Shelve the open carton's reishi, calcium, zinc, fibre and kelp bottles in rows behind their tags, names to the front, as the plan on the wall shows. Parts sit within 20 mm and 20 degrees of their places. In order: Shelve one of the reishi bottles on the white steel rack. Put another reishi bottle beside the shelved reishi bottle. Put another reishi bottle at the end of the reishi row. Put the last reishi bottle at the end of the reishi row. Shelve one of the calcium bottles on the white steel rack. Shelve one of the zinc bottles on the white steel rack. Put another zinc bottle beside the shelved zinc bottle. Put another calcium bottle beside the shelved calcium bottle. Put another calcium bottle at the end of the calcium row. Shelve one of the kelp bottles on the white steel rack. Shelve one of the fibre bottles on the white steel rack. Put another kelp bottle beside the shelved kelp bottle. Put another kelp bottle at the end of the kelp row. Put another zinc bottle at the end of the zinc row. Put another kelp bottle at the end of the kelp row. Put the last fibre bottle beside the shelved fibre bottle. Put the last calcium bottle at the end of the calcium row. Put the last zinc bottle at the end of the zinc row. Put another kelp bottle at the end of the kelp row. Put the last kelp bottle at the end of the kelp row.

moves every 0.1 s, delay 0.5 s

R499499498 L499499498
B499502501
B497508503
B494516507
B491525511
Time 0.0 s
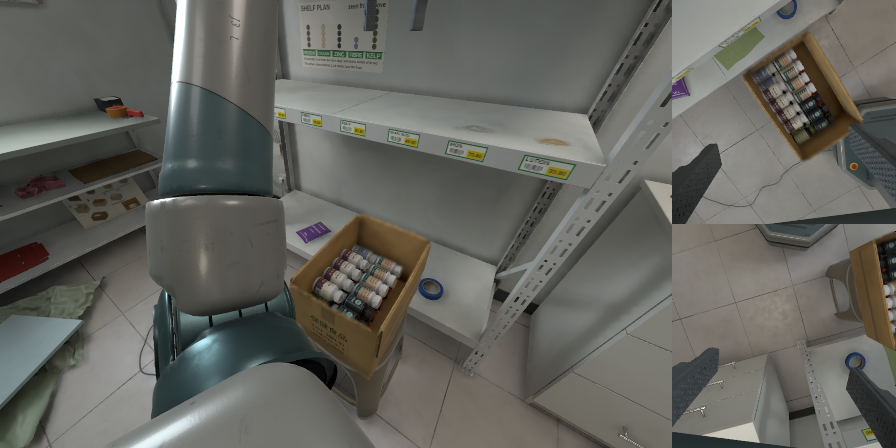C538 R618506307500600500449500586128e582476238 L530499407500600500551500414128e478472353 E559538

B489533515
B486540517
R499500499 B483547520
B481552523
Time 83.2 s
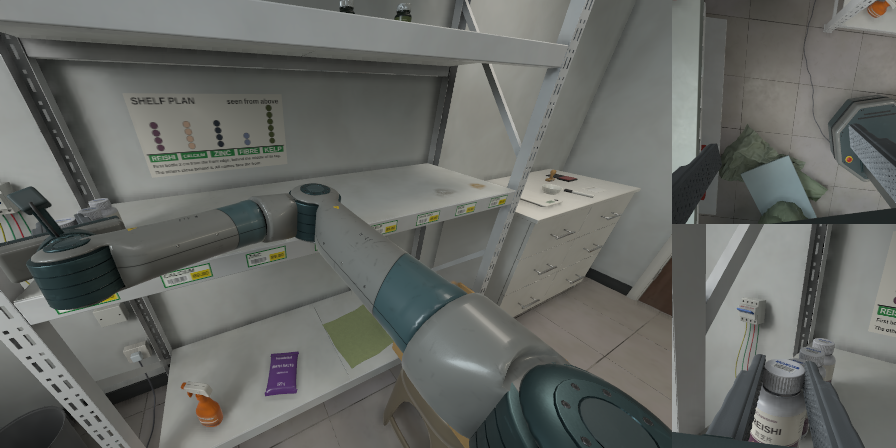C527 R374554356423508563564502577037e493551365 L326503228500600500577500564128e389476185 E460528

hold
hold
hold
R503499500
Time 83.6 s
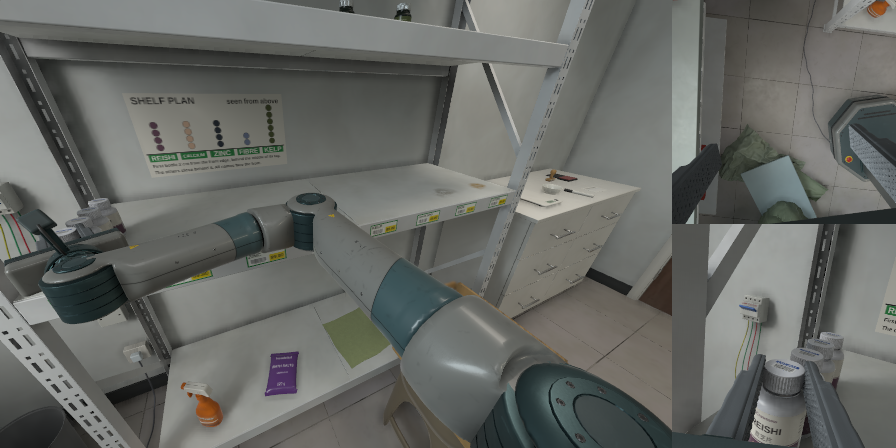C527 R371559358423506563563500578037e492555364 L326503228500600500577500564128e388476185 E460528

hold
R503498501
hold
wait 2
R502499499
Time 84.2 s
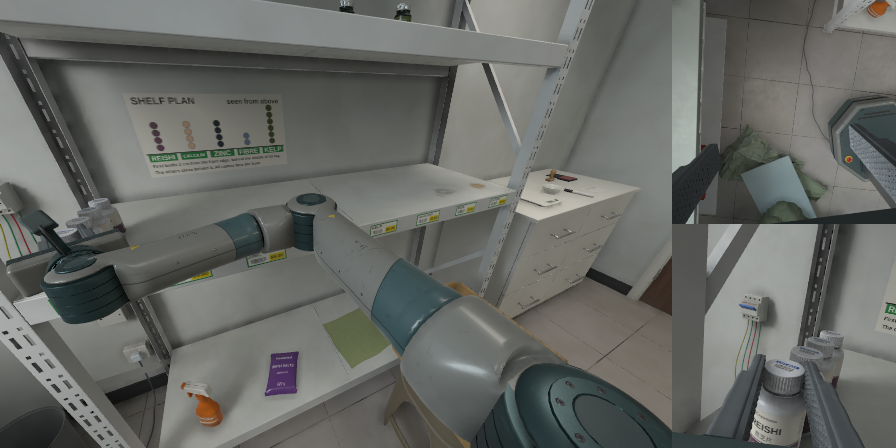C527 R371560358423507563563500578037e492556364 L326503228500600500577500564128e388476185 E460528

hold
R502499499500500500513
hold
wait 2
R505497497
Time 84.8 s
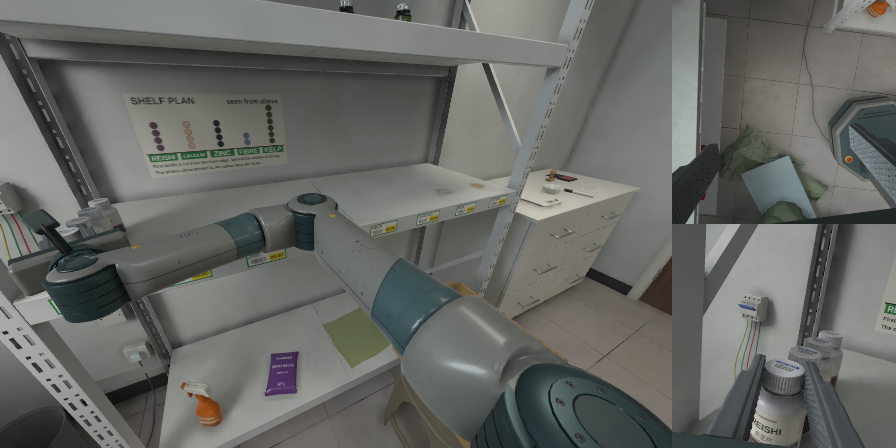C527 R371560358423507563563500577037e493556365 L326503228500600500577500564128e388476185 E460528

R512493492
R521489486
R531486482498500500500
R541489483495500499500
R552495489490501497500
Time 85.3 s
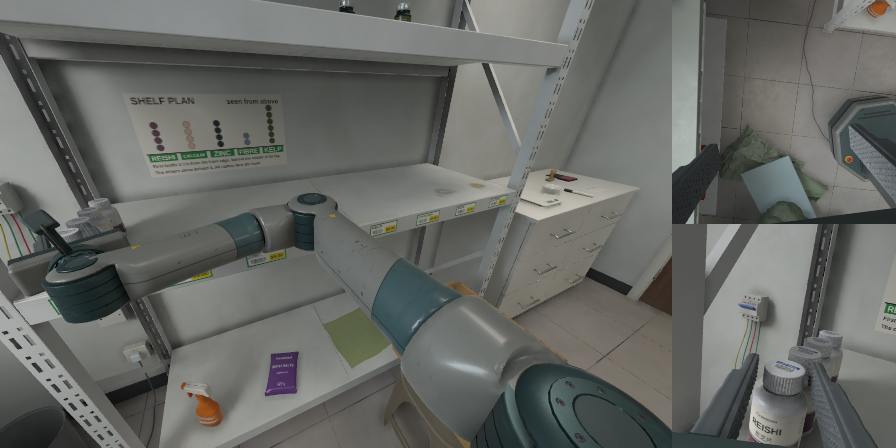C527 R371560358423507563563500577050e493556365 L326503228500600500577500564128e388476185 E460528

R562505498486502495500
R568514507482504493500
R571522514479505492500
R571526518477506491500
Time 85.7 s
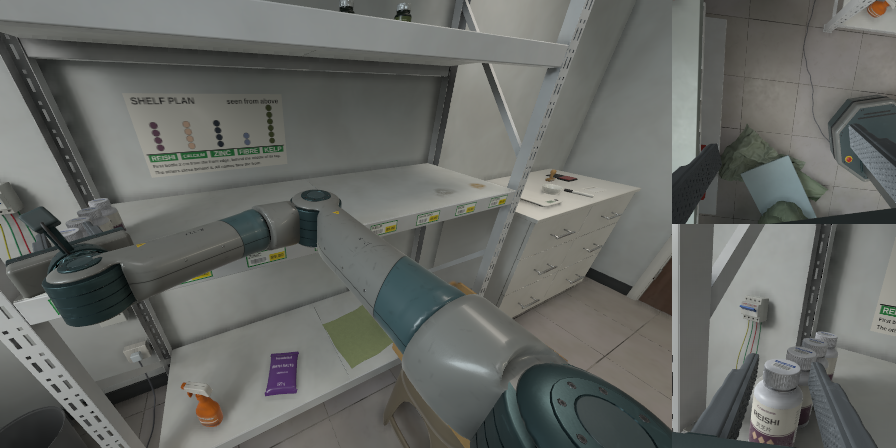C527 R377557354423507563563501578050e494554366 L326503228500600500577500564128e388476185 E460528

R570530520476506491500
R569531520476507491500
R569533519476508491513e558507513
R568533519476509491500
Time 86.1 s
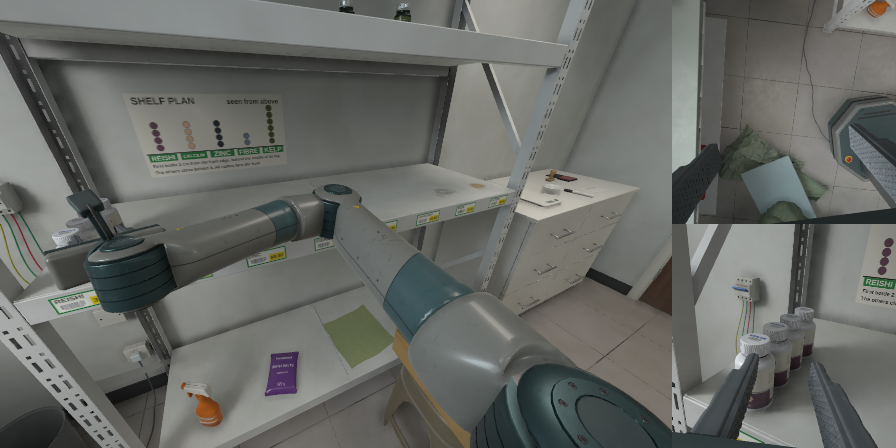C527 R396558353425521562565509576050e504553370 L326503228500600500577500564128e388476185 E460528

R568534519477510491500
R568535520477511491500
R568535521478512491500
R567536522479513491500
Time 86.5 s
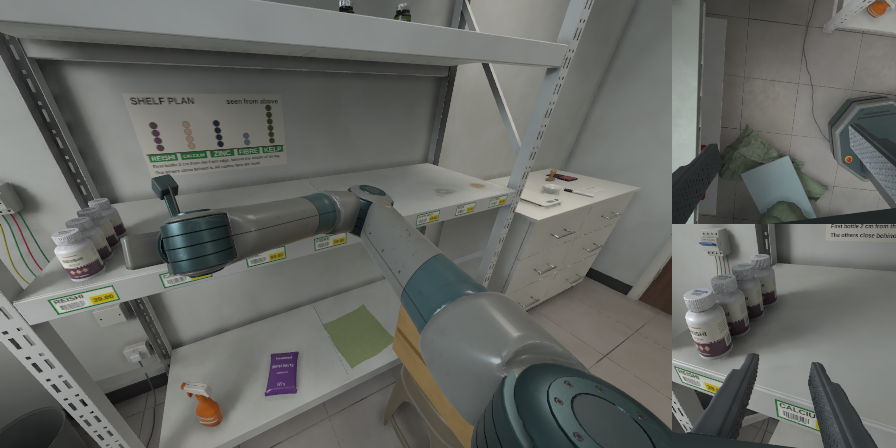C527 R417568359431543559571521568050e521555376 L326503228500600500577500564128e388476185 E460528

R567537523481514492500
R566537523483514492500
R566538523484515493500
R566537523486515494500
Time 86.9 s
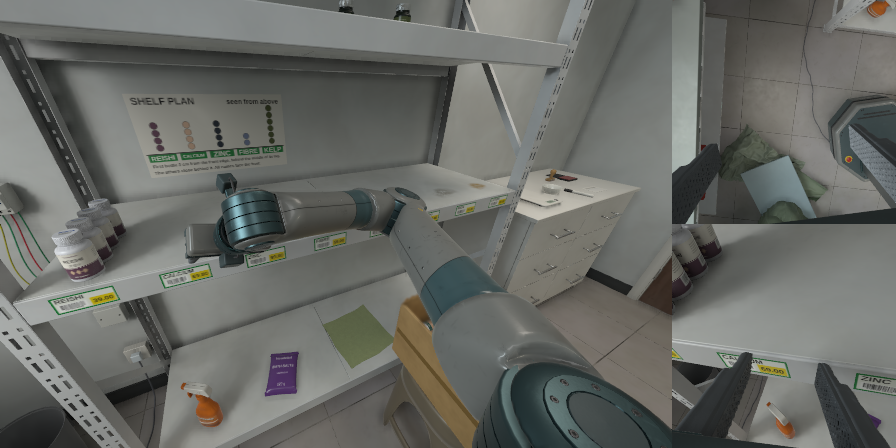C527 R438579365442562552579529553063e540558379 L326503228500600500577500564128e388476185 E460528

R566537522487515495500
R566537521488515496500
R567536519489515496500
R567536517490515496500
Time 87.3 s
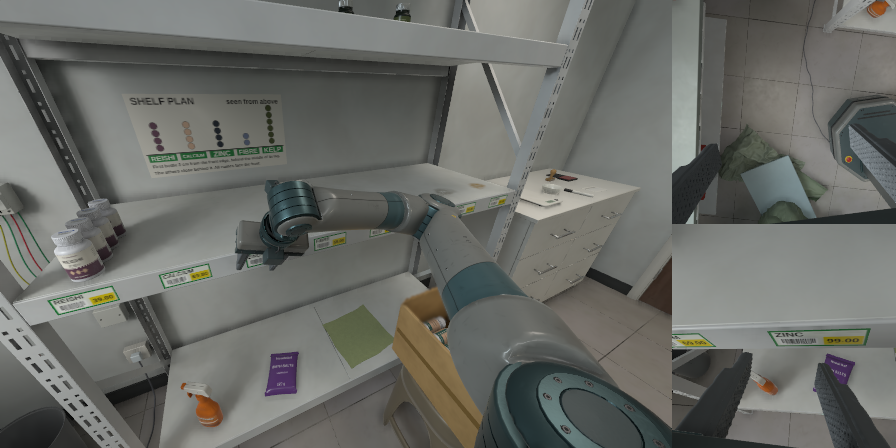C527 R458591373455577545588531535063e559561379 L326503228500600500577500564128e388476185 E460528

R567535515491515497500
R567535513491515497500
R568535512492516497500
R569535511492516497500
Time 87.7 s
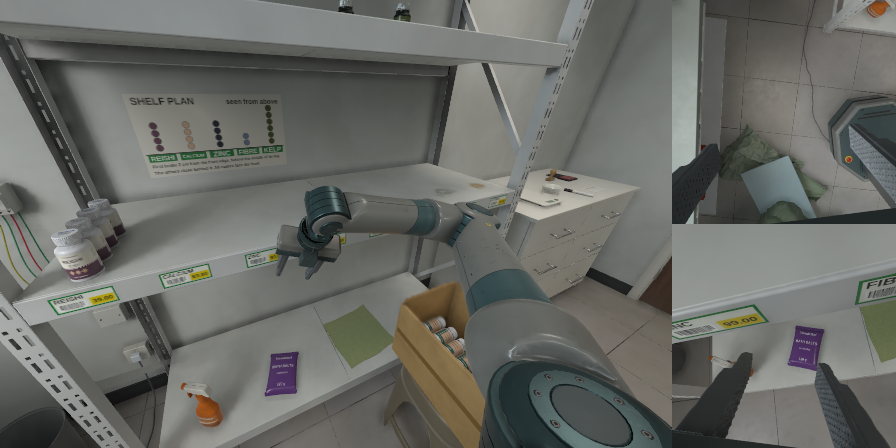C527 R478603380466585540594530516063e579565374 L326503228500600500577500564128e388476185 E460528

R569535510492516497500
R569534509493516498500
R569534508493516498500
R569534507493516498500
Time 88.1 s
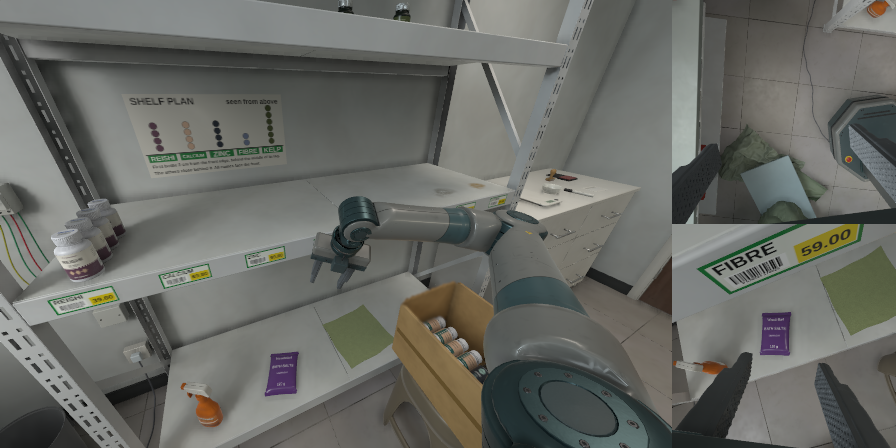C527 R499614385475590535596528497063e598566366 L326503228500600500577500564128e387476185 E460528

R569534506493516497500
R569533506494516497500
R569533505494516497500
R569533504494516498500e524486472
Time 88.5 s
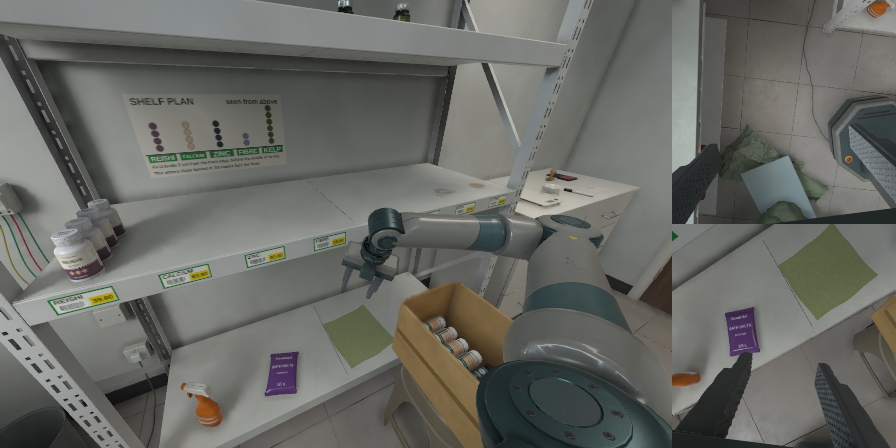C527 R521625388483594531595524478063e614564356 L326503228500600500577500564128e387476185 E460528

R570533504494516498500
R569532504495516498500
R569533503495516498500
R569533502495516497500
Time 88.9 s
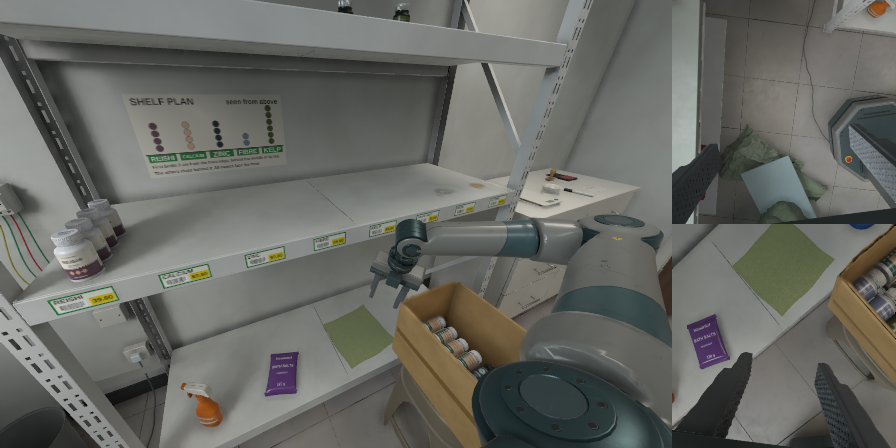C527 R542637391491596526590519460063e626558345 L326503228500600500577500564128e387476186 E460528

R569533502495516497500
R569532501496516497500
R570532500496516498500
R570532500496516498500e505498492
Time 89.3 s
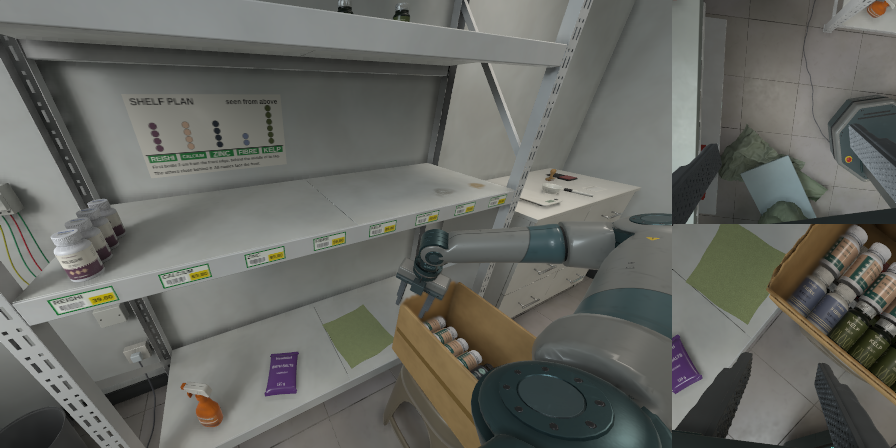C527 R564647392497598521582515444063e633553336 L326502228500600500577500564128e387476186 E460528

R569532499497517497500
R569532499497517497500
R567531498497516496500
R563529498498515497500
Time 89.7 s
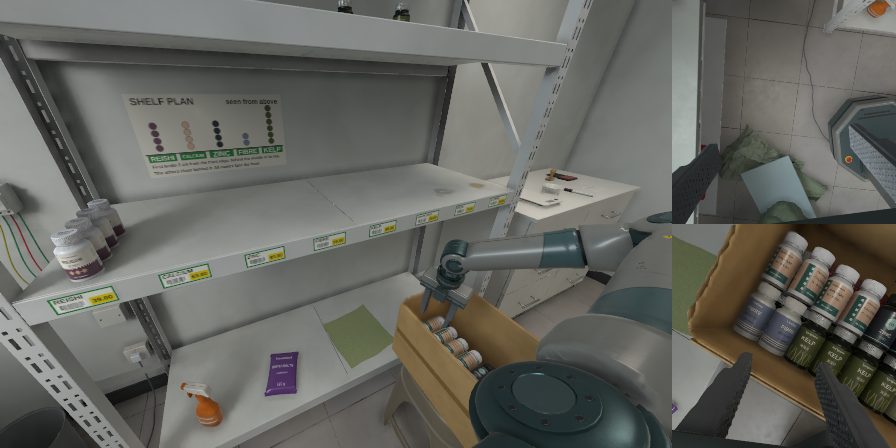C527 R585658393503599515571509430063e636550331 L326502228500600500577500564128e387476186 E460528

R555525498498513497500
R546521498499511497500
R534515499499508498500
R520508499500505498500
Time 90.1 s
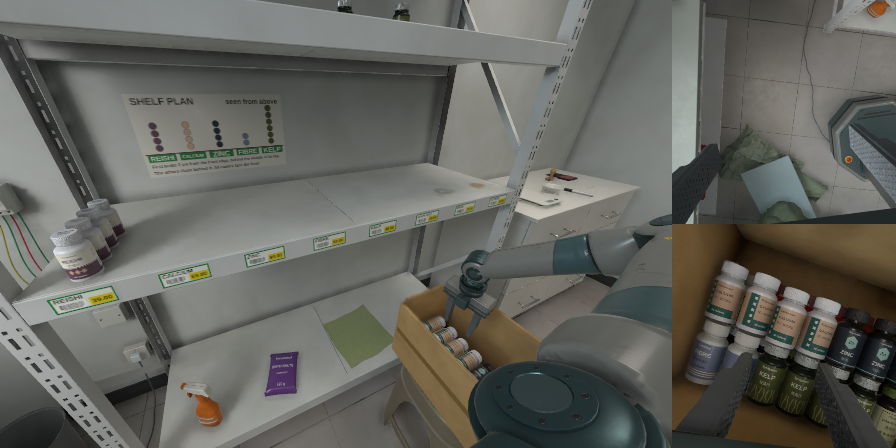C527 R607669393507599510557504418063e637549329 L326502228500600500577500564128e387476186 E460528

hold
hold
R501499499
hold
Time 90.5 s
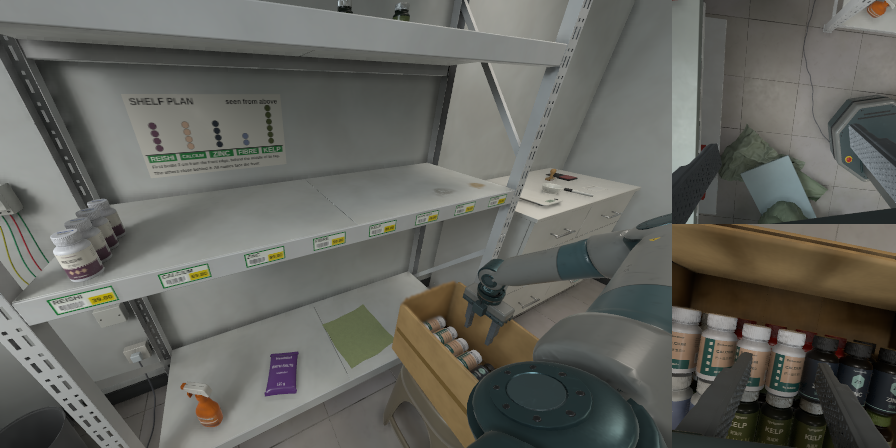C527 R624677393511599506545501411063e636550331 L326502228500600500577500564128e387476186 E460528

hold
hold
hold
R498499498
hold
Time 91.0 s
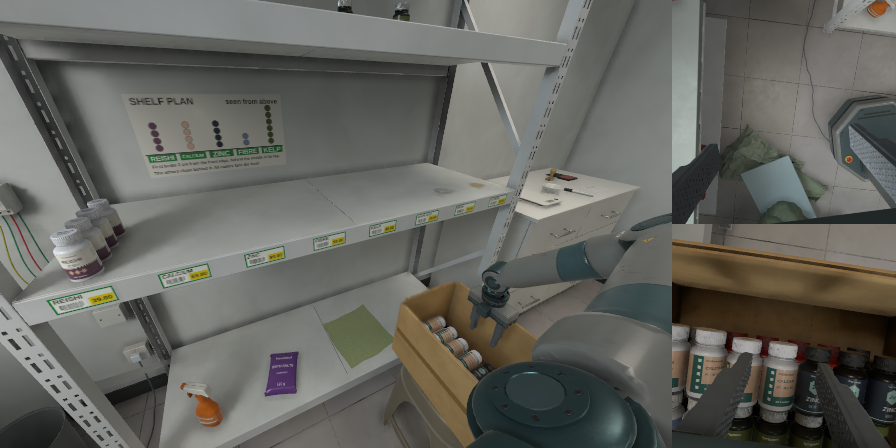C527 R627679393513599506542500409063e635551332 L326502228500600500577500564128e387476186 E460528

hold
hold
R500498499
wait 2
R500508499500500500482
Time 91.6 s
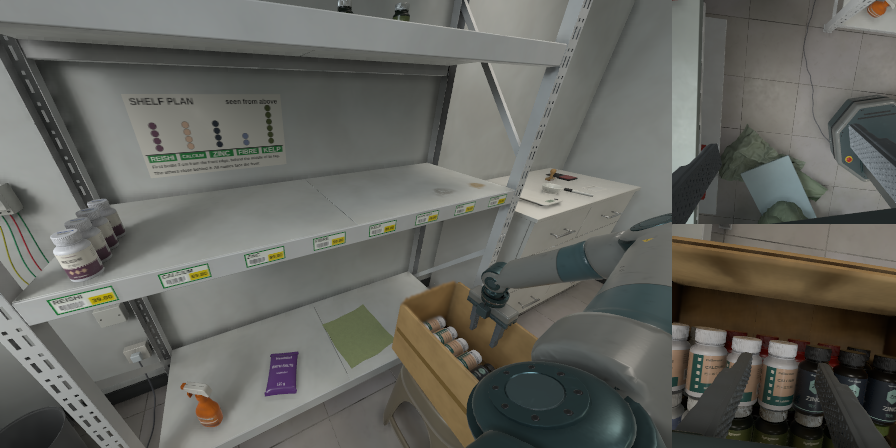C527 R627679393513599506542500409063e635551332 L326502228500600500577500564128e387476186 E460528

R501518499
R502531500
R502539500
R503543501
R503543501
R503538501
R503533500
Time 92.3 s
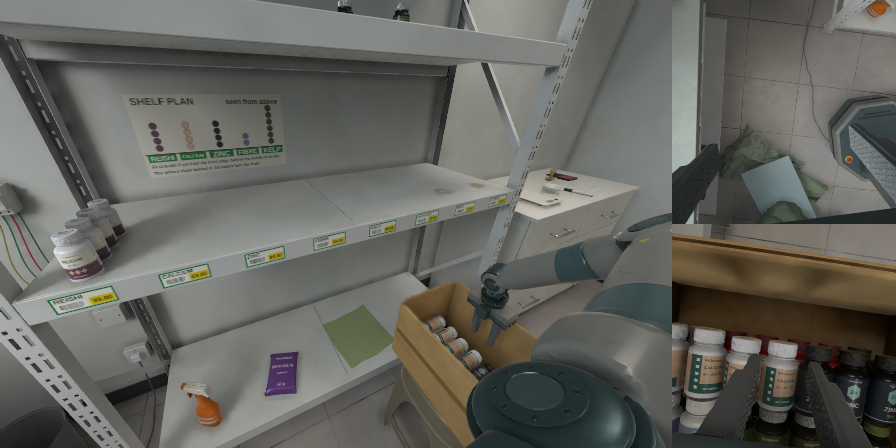C527 R627681393513599506542500409045e635552333 L326502228500600500577500564128e387476186 E460528

R503526500
R503521500
R503517501
R502514501
